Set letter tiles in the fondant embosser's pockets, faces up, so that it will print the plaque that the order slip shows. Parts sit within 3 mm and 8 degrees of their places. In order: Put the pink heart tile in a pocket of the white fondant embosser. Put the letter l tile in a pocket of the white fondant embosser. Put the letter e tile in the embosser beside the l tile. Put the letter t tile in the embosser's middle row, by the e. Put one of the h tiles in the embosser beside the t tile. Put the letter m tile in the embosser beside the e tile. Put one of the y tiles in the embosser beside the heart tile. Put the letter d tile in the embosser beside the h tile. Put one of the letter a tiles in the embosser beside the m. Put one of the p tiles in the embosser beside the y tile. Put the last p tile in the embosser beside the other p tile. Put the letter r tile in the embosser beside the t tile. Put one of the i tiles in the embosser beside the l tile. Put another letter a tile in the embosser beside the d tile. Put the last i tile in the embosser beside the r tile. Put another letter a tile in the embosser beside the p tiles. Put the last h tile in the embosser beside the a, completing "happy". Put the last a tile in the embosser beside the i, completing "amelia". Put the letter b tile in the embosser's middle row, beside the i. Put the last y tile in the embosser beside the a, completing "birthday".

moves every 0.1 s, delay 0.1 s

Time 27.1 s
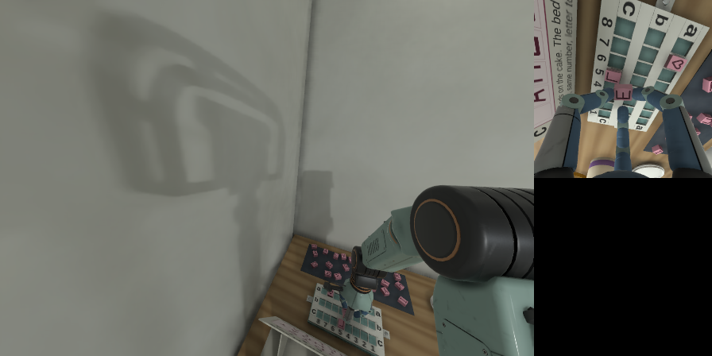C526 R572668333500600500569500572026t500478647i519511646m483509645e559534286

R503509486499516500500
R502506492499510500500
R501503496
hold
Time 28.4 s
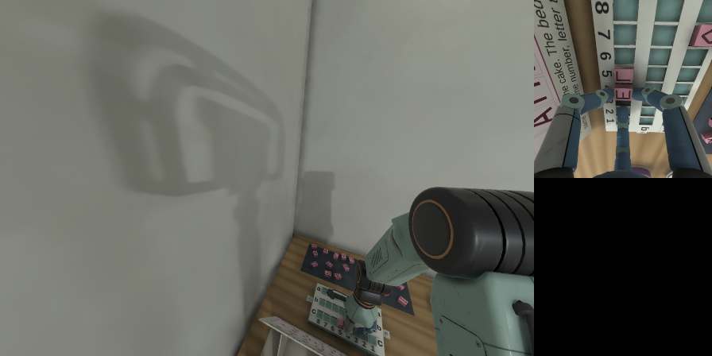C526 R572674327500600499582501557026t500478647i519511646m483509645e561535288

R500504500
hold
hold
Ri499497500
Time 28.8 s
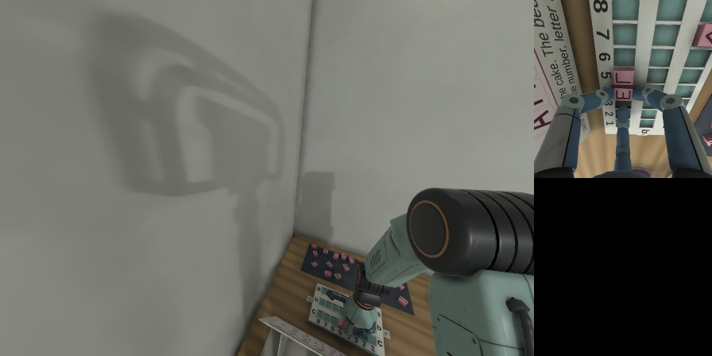C526 R572675327500600499582501557026t500478646i519511646m483509645e561536289

Rt500501500i500499500
Rt500499500i501501500m499501500
Rt500497500i503502500m497502500
Rt500496500i504502500m496502500
hold
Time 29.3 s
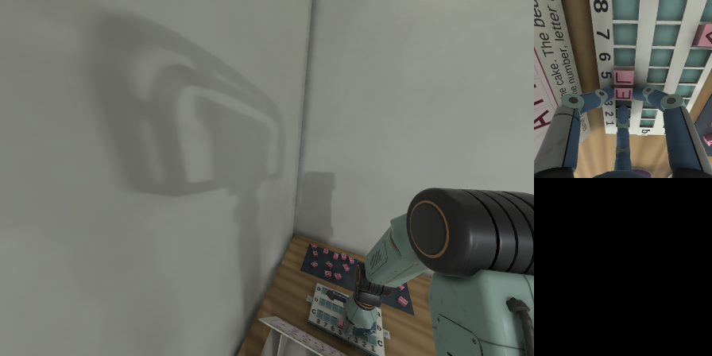C526 R572675327500600499582501557029t500477647i520512646m483510645e561536289

Rt500498500m498501500
Ri502501500
Rt500499500
R500500500i502501500
R500499500
R500496500
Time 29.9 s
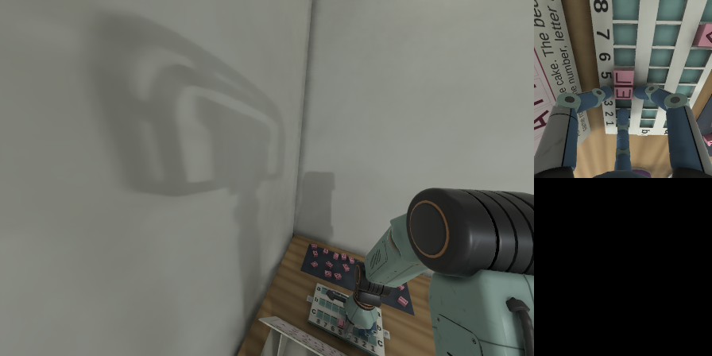C526 R572675327500600499582501557036t500473647i524514646m479512645e561536289

R500494500i499499501m498501501
R500490500
R501487500i499499500m498502501
R505488504500504501500
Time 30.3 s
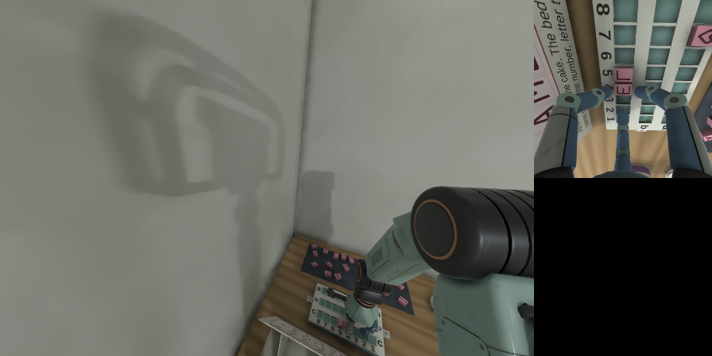C526 R572672327500600499582501557037t500473647i524514647m478513646e560535287

R512491510500511500500m499501500
R522494520500521500500
R530497528500529500500m499500500
R537499534500535499500
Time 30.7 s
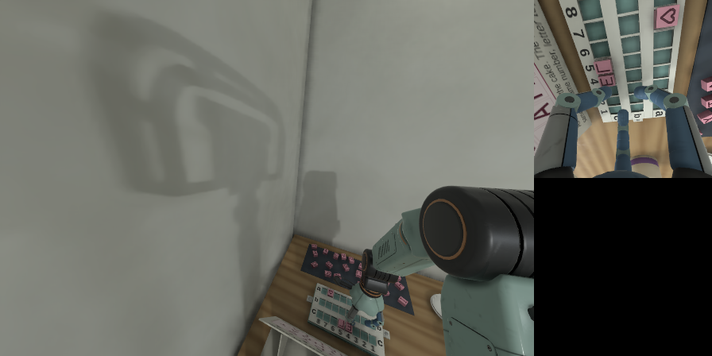C526 R579668333499600499593501537038t500473647i523513646m477514646e563534287

R539500537500538499500
R539502538501539499500
R539504538501539499500
R537508536501537499500
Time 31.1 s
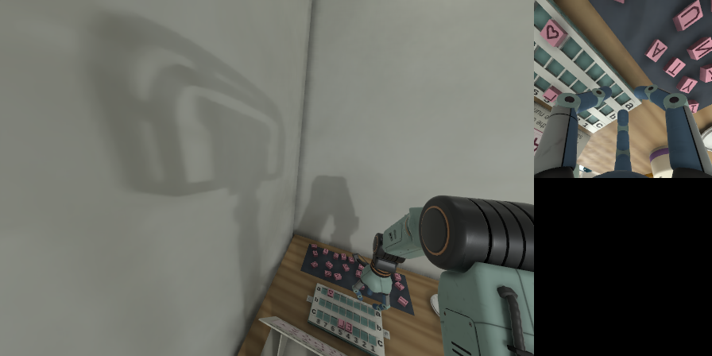C526 R596669349499600499598500482038t500473647i523513646m477513646e570542294

R533511533501533499500
R523511525501524499500
R515509516501516499500
R507505507
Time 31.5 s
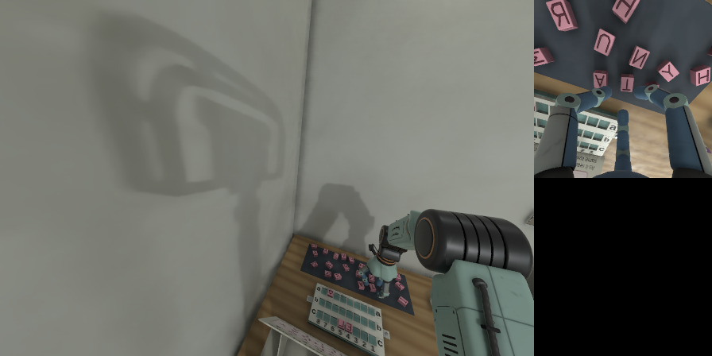C526 R608673361500600499582500442038t500473647i523513646m477513646e578554302

R502502502501502500500
hold
hold
R499504499t500501500
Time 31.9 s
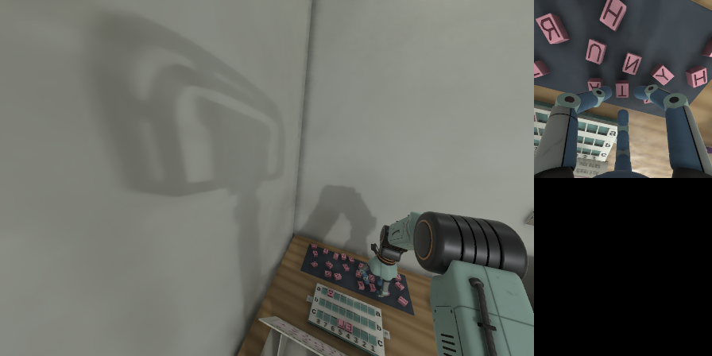C526 R610673362500600500579500439038t500473647i523513646m477513646e579556303

R499508499t500503499i497498499m504498499
R499510500t500503500i497499500m503498500
R499510500t500503499i497498499m503498499
Rt500501501i499500501m501500501
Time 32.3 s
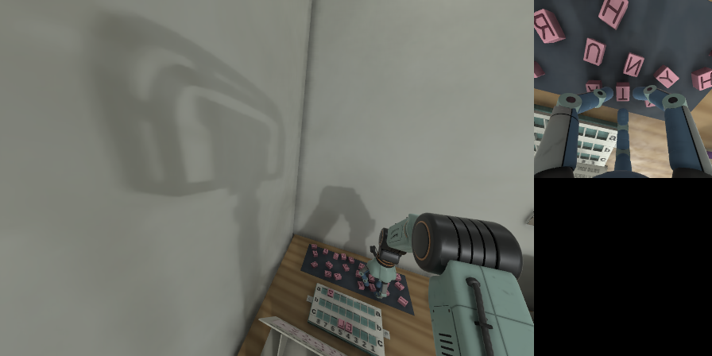C526 R609677362500600500579500439033t500476646i521512646m479512646e580558304

R500502500t500502499i498498499m503498499
Rt500499500i501500500m499500500
Rt500499500m499500500
Rt500503501i497499501m503499501
Ri497499501m503499501
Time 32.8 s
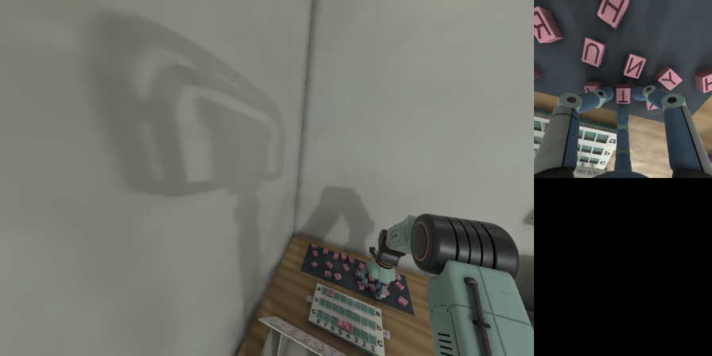C526 R609678362500600500579500439031t500476646i521512646m480511646e580558304

Rt500505500m504498500
Rt500502499i498499499
Rt500503498i496497498m504497498
Rt500503499
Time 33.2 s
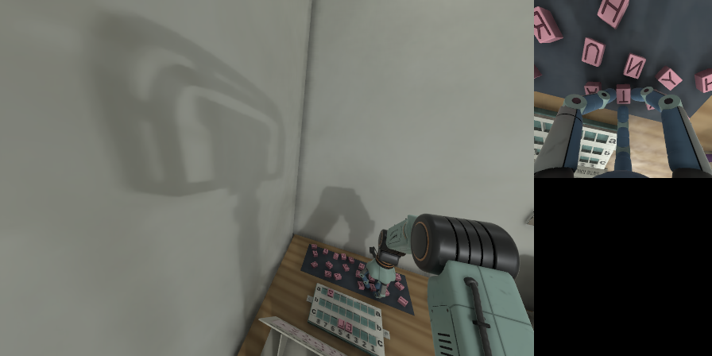C526 R609678362500600500579500439023t500481646i517511646m484510647e580558304

Ri497498499
hold
hold
Ri498497499
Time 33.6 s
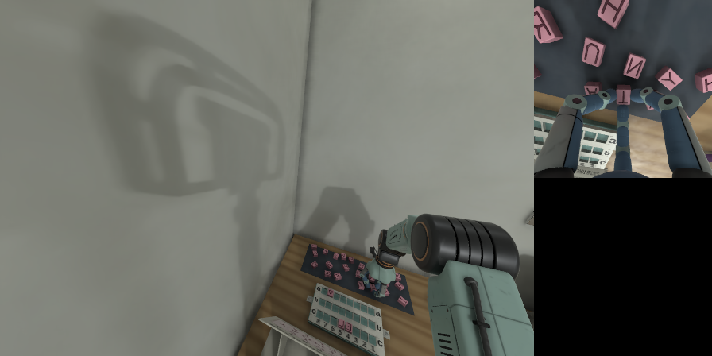C526 R609678362500600500579500439020t500482646i516511646m486508645e580558304

hold
R500497500
R500493500
R500488500
R500484499
R499482499499497500500
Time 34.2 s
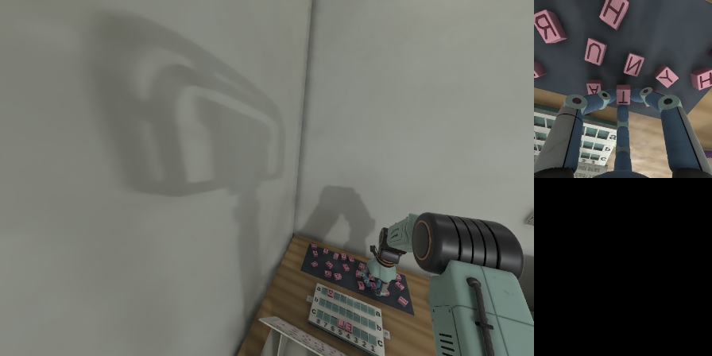C526 R609675362500600500579500439020t500482646i516510646m486507645e579557303

R498482498499493500500
R495487495500486500500
R493491493500479500500
R490496490500471500500
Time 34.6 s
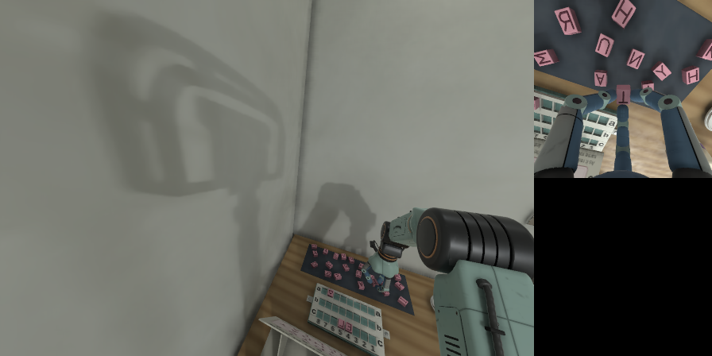C526 R608668361500600500586500448020t500482646i516510646m486507645e578552300

R489498489500465500500
R487500488499459500500
R485500487499455500500
R483500487500453501500
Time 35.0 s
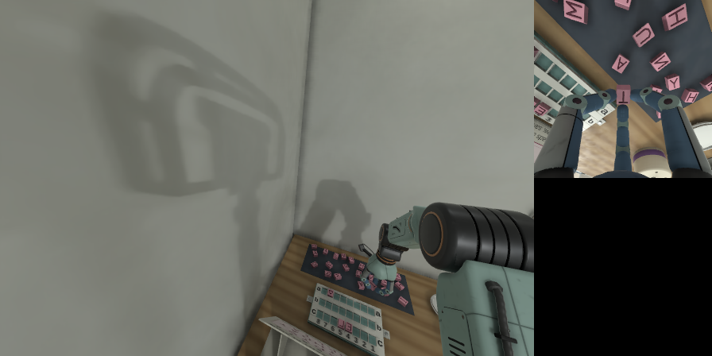C526 R603667356500600500600500497020t500482646i516510646m486507645e575548298

R482499488500452501500
R482500488500452500500
R481500488500452500500
R480500489499453500500
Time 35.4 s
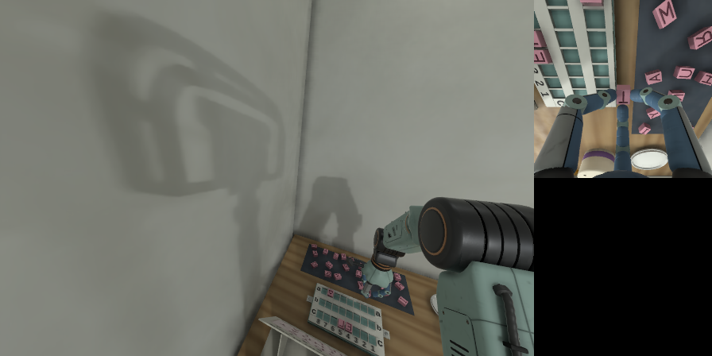C526 R596667351500600500577500563020t500482646i516510646m486507645e571543295

R480499489499453500500
R479500488500452500500
R478500488500454501500
R479501489499457501500i499497499
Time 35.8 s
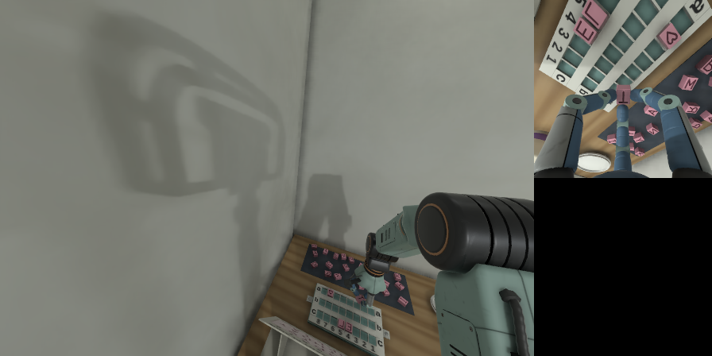C526 R587667346501600500517500599020t500482646i516510646m486507645e566539292

R481502490500461500500
R484506492500468500500
R487509493500475500500
R491509495499483500500
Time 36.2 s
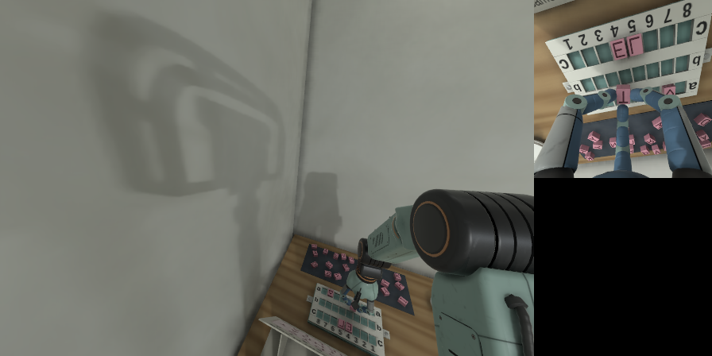C526 R579668342500600500460500592020t500482646i517510646m486507645e563537291

R495506497500490500500
R498503499
R499501500500499500500
R500500500
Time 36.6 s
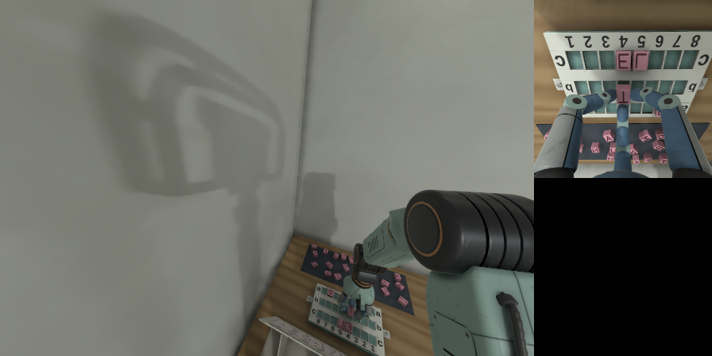C526 R576671340500600500445500583020t500482646i517510646m486507645e562538291

hold
hold
hold
R500503500
R501506501500501500500
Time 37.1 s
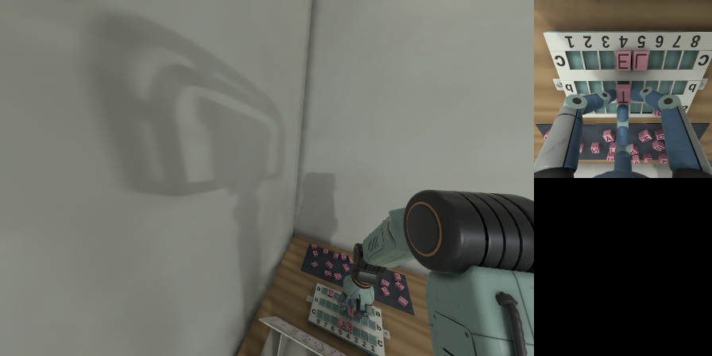C526 R576671340500600500445500583020t500482646i517510646m486507645e562538291

R501506501
R500506500
R500506500
R500505500
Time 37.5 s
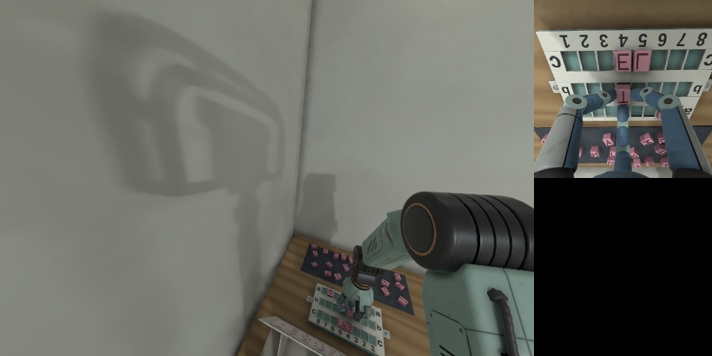C526 R576674340500600500445500584020t500482646i517510646m486507645e562540293

R500504500
R500503500
R500502500
hold
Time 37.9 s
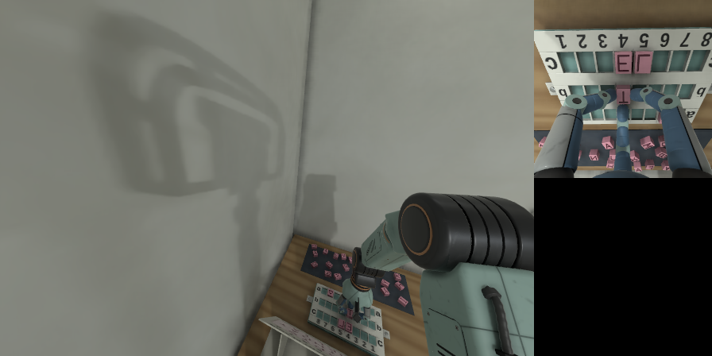C526 R576675340500600500445500584020t500482646i517510646m486507645e563541294

hold
Ri499498499
Rt500501500i500499500
Rt500499500i501501500m499501500
Rt500496500i503502500m497502500
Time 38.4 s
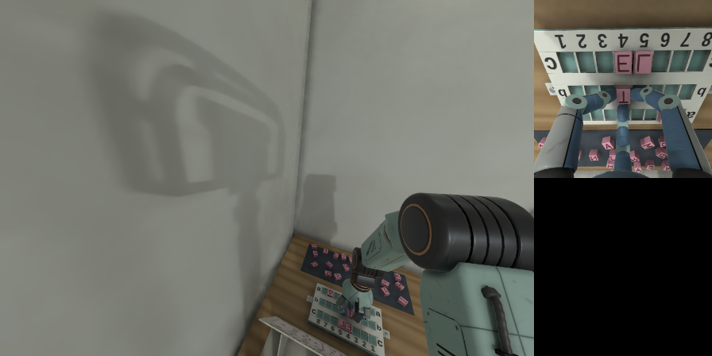C526 R576675340500600500445500584020t500482646i517510646m486507645e563541294

hold
Rt500497500m497502500
Rt500498500i501500500m497502501
Rm497502501
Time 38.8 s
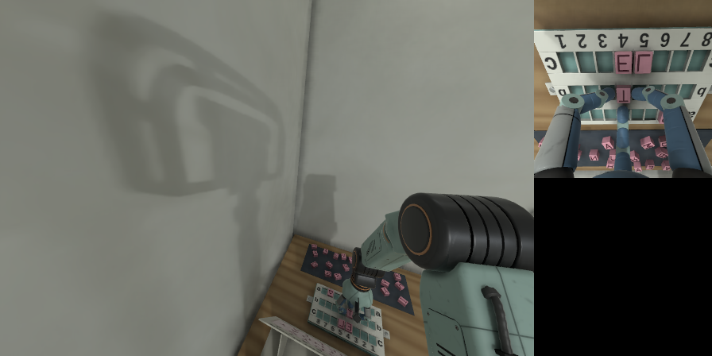C526 R576675340500600500445500584027t500478646i520512646m484509645e563541294

R500499500m497502501
R500496500
R500493500
R500490500
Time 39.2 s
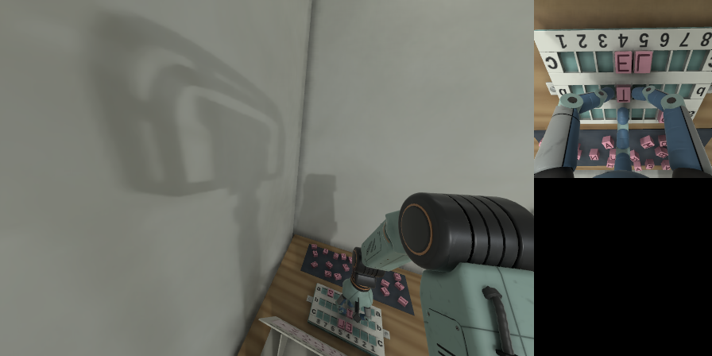C526 R576675340500600500445500584030t500477646i520512646m480511646e562540294

R501488500
R506489502500502500500
R515491506500505500500
R528495512500510500500
